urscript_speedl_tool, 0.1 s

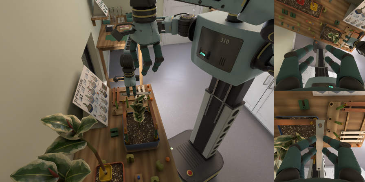R -67 585 666, 0 100 0, -12 0 99, 12, tips 18 -13 130, 19 15 131, -19 14 131, -19 -14 131. L 13 239 399, 0 100 0, -45 0 89, 30, tips 19 23 131, 19 -23 131, -19 -23 131, -19 23 131. Base. Camera 834, -4 65 76, 100 6 0

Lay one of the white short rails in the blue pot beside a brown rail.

speedl(in_tool([0.007, -0.062, 0.033, 0.00, -0.01, -0.04]), a=5) # right
rq_move(255) # right
set_thumb([0.000, 0.000, 0.000]) # right
set_index([0.000, 0.000, 0.000]) # right
set_middle([0.000, 0.000, 0.000]) # right
set_ring([0.000, 0.000, 0.000]) # right
speedl(in_tool([0.000, 0.000, 0.000, 0.00, 0.00, 0.00]), a=5) # left
rq_move(187) # left
set_thumb([0.000, 0.000, 0.000]) # left
set_index([0.000, 0.000, 0.000]) # left
set_middle([0.000, 0.000, 0.000]) # left
set_ring([0.000, 0.000, 0.000]) # left
set_base([0.000, 0.000, 0.00])
